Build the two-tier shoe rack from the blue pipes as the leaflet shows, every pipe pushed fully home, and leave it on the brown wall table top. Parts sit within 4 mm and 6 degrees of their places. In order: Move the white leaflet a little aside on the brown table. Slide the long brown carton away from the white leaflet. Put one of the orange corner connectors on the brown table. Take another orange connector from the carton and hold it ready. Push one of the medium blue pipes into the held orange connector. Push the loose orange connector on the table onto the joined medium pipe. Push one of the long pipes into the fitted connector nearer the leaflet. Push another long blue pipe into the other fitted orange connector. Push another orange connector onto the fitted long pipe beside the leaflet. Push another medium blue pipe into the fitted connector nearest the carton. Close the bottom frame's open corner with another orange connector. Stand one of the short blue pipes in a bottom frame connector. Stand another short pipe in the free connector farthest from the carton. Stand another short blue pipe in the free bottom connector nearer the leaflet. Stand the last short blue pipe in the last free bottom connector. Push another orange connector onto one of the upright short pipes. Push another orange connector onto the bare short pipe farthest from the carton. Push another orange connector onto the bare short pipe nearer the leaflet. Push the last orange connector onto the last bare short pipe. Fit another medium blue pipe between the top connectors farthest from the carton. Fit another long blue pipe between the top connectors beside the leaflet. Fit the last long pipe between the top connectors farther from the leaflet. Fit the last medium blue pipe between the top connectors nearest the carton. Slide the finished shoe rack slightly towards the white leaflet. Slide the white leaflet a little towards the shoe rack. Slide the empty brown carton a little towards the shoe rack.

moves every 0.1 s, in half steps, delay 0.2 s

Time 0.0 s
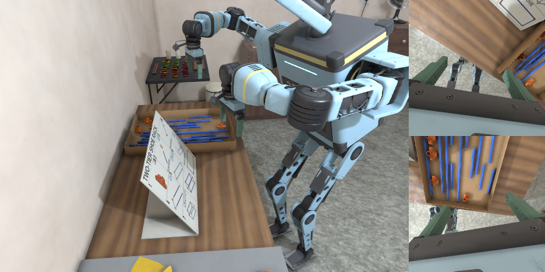C534 R488619567500600500458500591110e541565624 L525636465500600500458500591110e568582401

hold
R500482500 L500482500
R500452500 L500452500
R500434500 L500434500
R503436499 L502436501
R501456498 L502456501
R500482500
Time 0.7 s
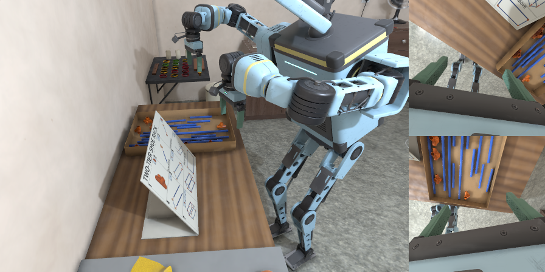C534 R488607567500600499458500591110e542559622 L525624465500600500458500591110e568576401

L498498499
hold
L500500500
R500508500 L500510500e496516499
R498526499501500498500e497518497 L500528500501500498500e489548496
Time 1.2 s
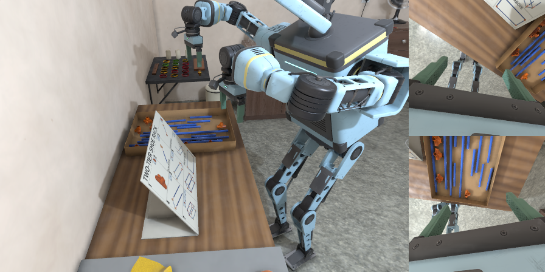C534 R488605567500600500458500591110e542558622 L525621465500600500458500591110e568575402

R498544499e495534496 L500544500e482574495
R498548499e497546501 L500548500e482578495
R499546502e499548502 L500546500e486572497
R501538503e499546502 L500538500e488564498
R502526501e502540501 L500526500e489552500
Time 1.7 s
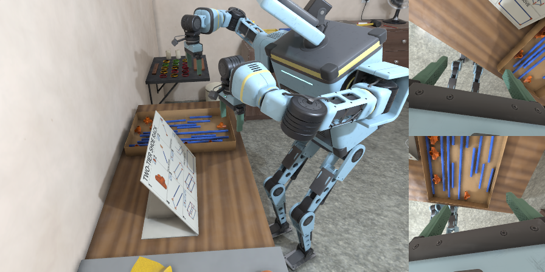C534 R488616567501600500458500591110e541568622 L525633465501600501458500591110e564593400

R502510501499500502500e504520501 L500508500499500502500e491528501
R502500501 L500498500e497510501
hold
hold
R498502499
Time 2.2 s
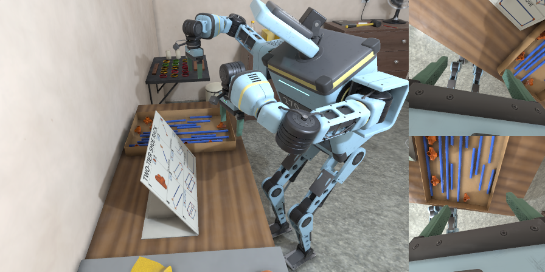C534 R488619567500600499458500591110e542573622 L525635465500600500458500591110e563600400

hold
B500500493
B500500479
B500500463
B500500450
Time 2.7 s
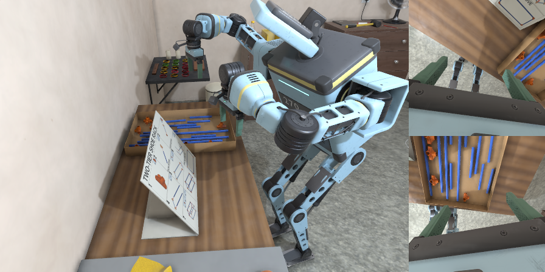C534 R490619571500600500460500592110e545573624 L523636467500600500461500592110e560600402

B500500440
B500500434
B500500434
B500500438
B500500447
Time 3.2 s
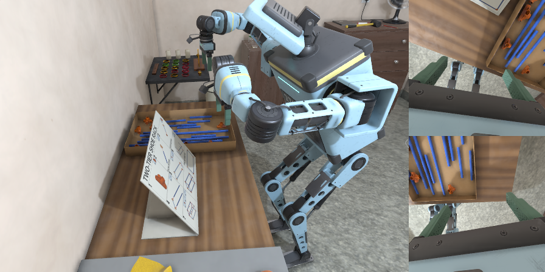C534 R508619600500600499482501598110e574573639 L517636491501600500482500598110e538600419

B500500459
B500500474
hold
hold
B500500500
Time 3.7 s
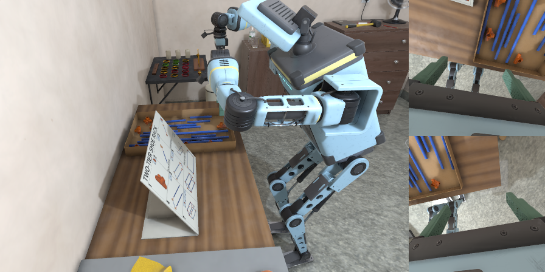C534 R522619615500600499495501600110e592573645 L517636506501600500496500600110e528600431

hold
R502500501
R503500503502498501500
R505500504506498502500
R507498505507498503500
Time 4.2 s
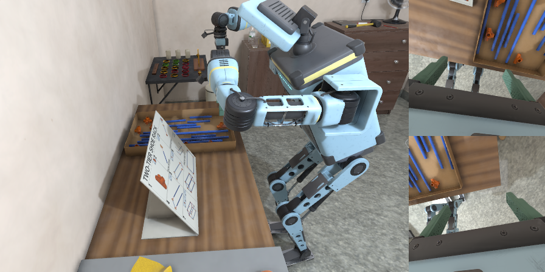C534 R522619615500600500495500600110e593573645 L516636506501600500496500600110e527600432

R508498507507496503500
R509498510509494504500
R511496511511494504500
R505496510512492509500e514504503
R482498508512482520500e514504503
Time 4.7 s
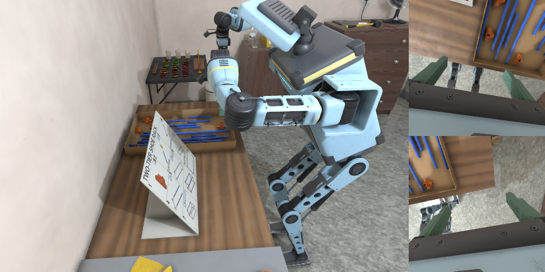C534 R524618617496600509491491599110e595575646 L516636506501600500496500600110e527600432

R458498508510472530500e514508503
R447496505510466534500e513514505
R444488502514462536500e512518507
R441480498517458539500e515516506
R438472493520454542500e517516507
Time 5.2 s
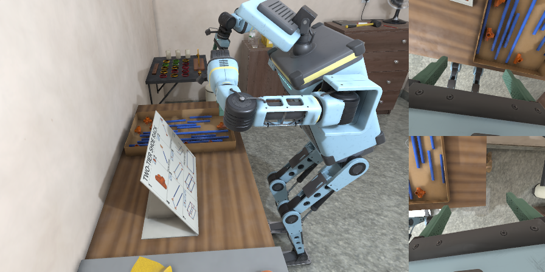C534 R514617618467593515469475592110e599578647 L516636506501600500496500600110e527600432

R439464485526452544500e514520508
R441454475531448546500e512522507
R445446466535444548500e512524507
R452440458537444549500
R457440456536448546500
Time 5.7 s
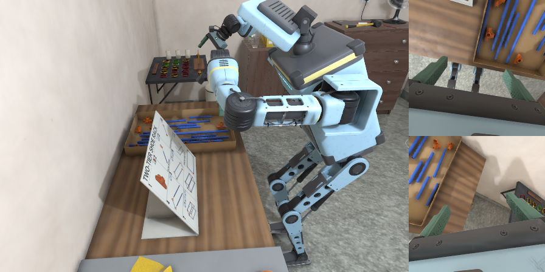C534 R497606613426566509450436559110e603583649 L516636506501600500496500600110e527600432

R462442455537452544500
R469442452537452544500
R480442445540452546500
R491442441543454549500e504510501
R502442434544454552500e503516503
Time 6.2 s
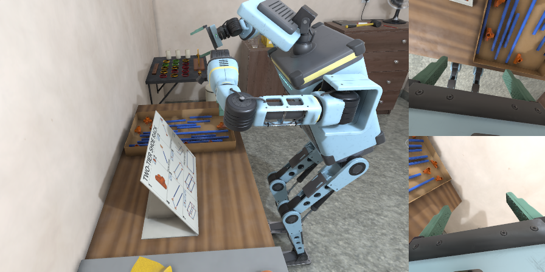C534 R489591601406533488466407513110e604586650 L516636506501600500496500600110e527600432

R513444432546454554500e503518503
R520446433545458556500
R523448436540464556500
R527456435538466558500
R537464433540466558500
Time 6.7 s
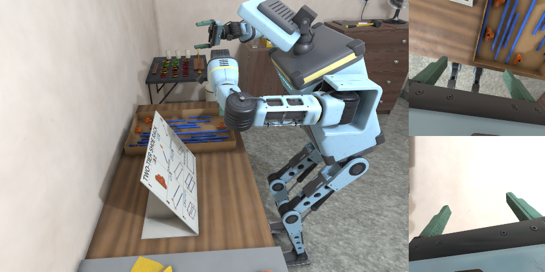C534 R492574581412494452526410464110e603591650 L516636506501600500496500600110e527600432

R550470427541464559500
R564476424541460561500
R572490425543458562500
R575506428546458563500
R577526435548458559500
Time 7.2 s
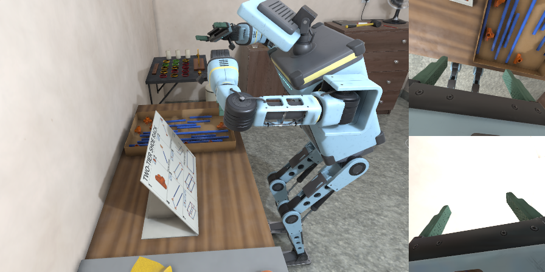C534 R507567561446477419581460457110e597598651 L516636506501600500496500600110e527600432

R576542443549458557500e465520497
R569556454549458556500e467510496 Le498498499
R563568464553460553500e467504496
R562584473557456557500e464498493 Le498500499
R547586488554460549500e466496493
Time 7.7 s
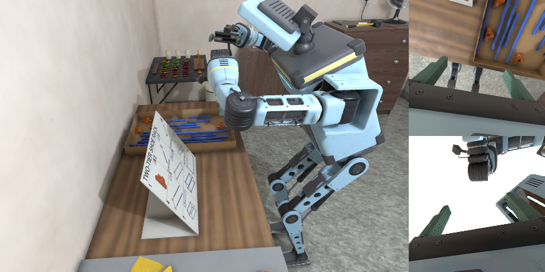C534 R525577548483497401597516483110e591602650 L516636506501600500496500600110e528599432

R537586504555462545500e466494493
R527584515555464541500e466490493
R514580525553466535500e467488491
R506574534552470533500e472488494
R499566542550472530500e475484492
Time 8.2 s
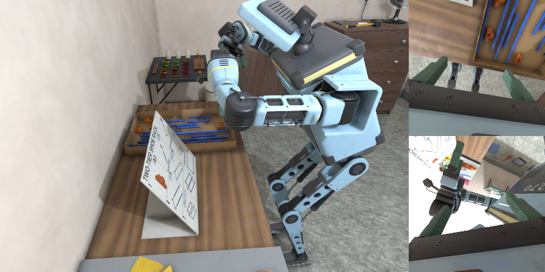C534 R536603549511552415574553542110e580600648 L516636506501600500496500600110e527599432

R494556549550474526500e478482491 Le500496500
R491546552547476523500e479480492 Le499504504
R485536554546480520500e482480491
R483526556544482519500e484480492
R483520554541484516500e486482492
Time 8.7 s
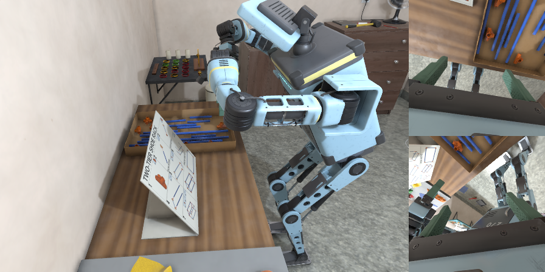C534 R534617562511586451547539579110e575595646 L516636506501600500496500600110e527600432

R485514550536488512500e488486493
R486508548532490510500e491486495
R485504544531492510500e491486495
R487500538528494506500e491486495
R490498532524494505500e493486495
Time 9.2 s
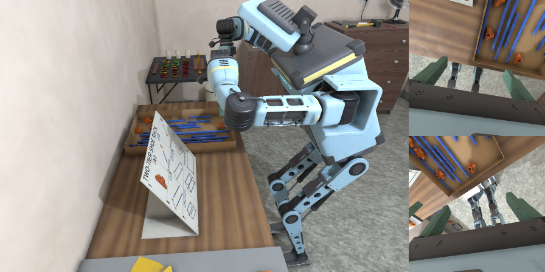C534 R529621576503598483534515593110e572591644 L516635506500600500496500600110e527600432

R492496527518496505500
R495498519514498503500
R497498514510498502500
R497498507506498502500
hold
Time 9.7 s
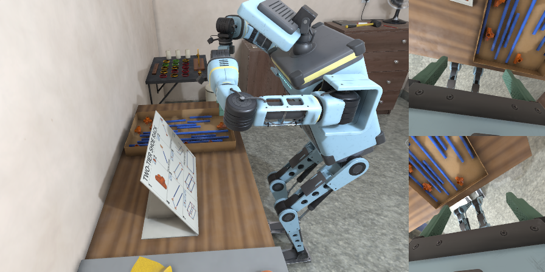C534 R527620583500600499530501595110e571589643 L516636506501600500496500600110e527600432

hold
hold
B506503500
B518509500
B530515500
B540520500
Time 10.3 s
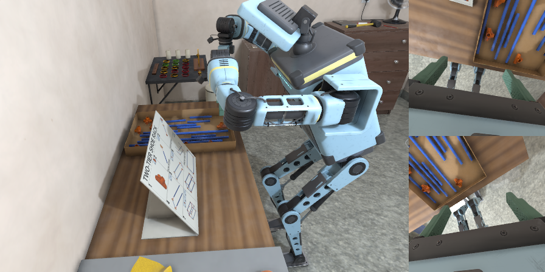C534 R526620583499600500530500595110e568589641 L516635505500600500496500600110e524600430

B548524500
B553526500
B554527500
B552526500
B548524500
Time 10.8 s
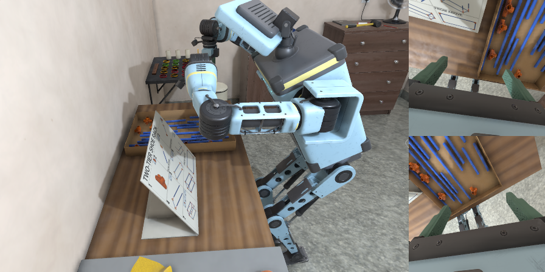C534 R501620569500600500530500595110e542589627 L491636491500600500496500600110e499600416

B541520500
B531515500
B519509500
B507504500
hold
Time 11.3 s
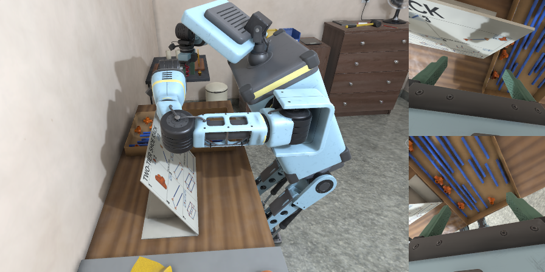C534 R478620557500600500530500595110e522589616 L468636479501600500496500600110e479600405

hold
hold
hold
hold
hold
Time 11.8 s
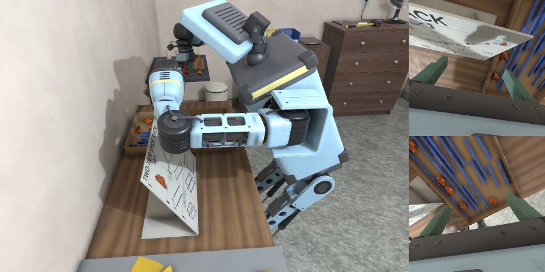C534 R479620557500600500530500595110e522589616 L468636479501600500496500600110e479600405

hold
L500470500e503462499
L500438500500498500500e508422495
Re500500500 L498422495503484499500e514410491
L496424488503466497460e519420484
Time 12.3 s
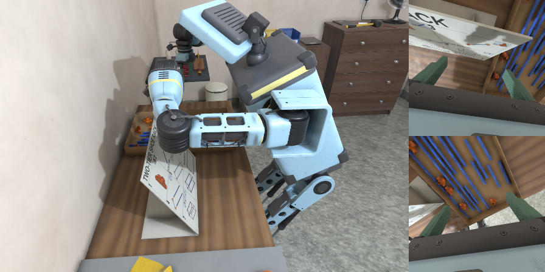C534 R478620556500600500530500595110e522589616 L468631478501600500496500600110e480591404

L495442481507450494460e518444475
L492466477507436492460
L490480475508430490460
L490486475506430490470
L490490475505432487500
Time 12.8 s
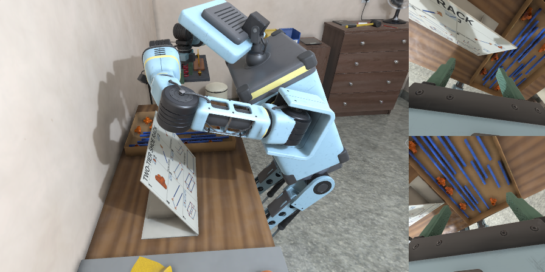C534 R478620556500600500530500595110e522589616 L466616474504600506453497588067e484579397

L490492475505432487500
L490494475505430487500e513492466
L490496475504430484500e512494468
L492498476503432482500e512498470
L492500476501432481500e511500472
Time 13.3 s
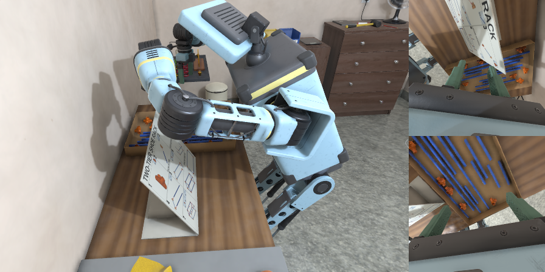C534 R478620556500600500530500595110e522589616 L464614468509599514411501546044e486578390

L490500475501432481500e513496471
L490498475501432481500
L490498475500432478500
L490500475499434476500
L490500475497434475500
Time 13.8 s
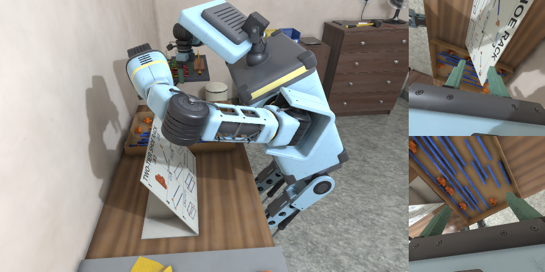C534 R478620556500600500530500595110e522589616 L461613460515596524405520476044e490577380

L492500476497434473500
L490498475497434473500
L490498475496436473500e514494480
L490498475494436470500e515488482
L490498475494436470500e514494482
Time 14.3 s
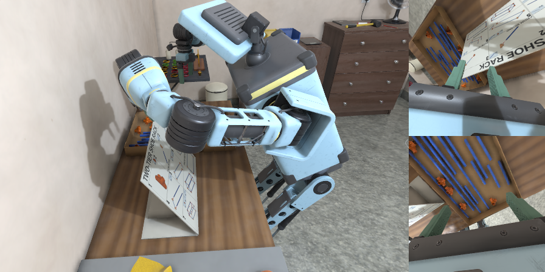C534 R478620556500600500530500595110e522589616 L458613453520592533445539426044e493577374

L490500475493438469500e513496484
L490500475493438467500
L490498475491438467500
L490498475492440465500
L492500476490440464500
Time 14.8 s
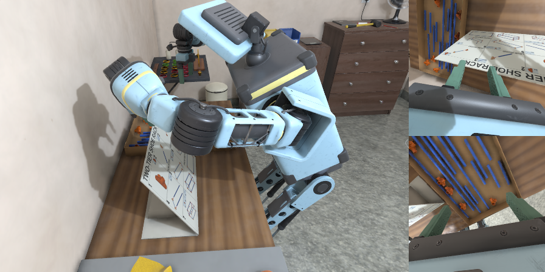C534 R478620556500600500530500595110e522589616 L456613447525588540503541409044e496576371

L490498475490440464500
L490498475489442461500
L491500473490442460500
L492502476488444459500
L490502475488444459500e505490498
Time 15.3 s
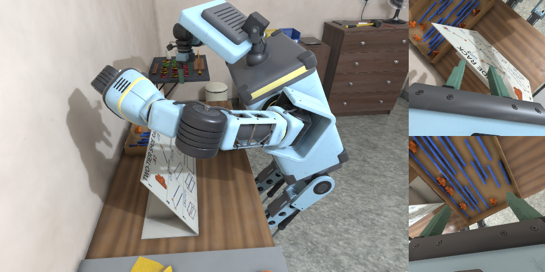C534 R478620556500600500530500595110e522589616 L453612440529583548564520426044e498575368

L490502475486446458500
L490502475486446458500
L490506475485446456500
L490512475485450456500
L493530480488460463500
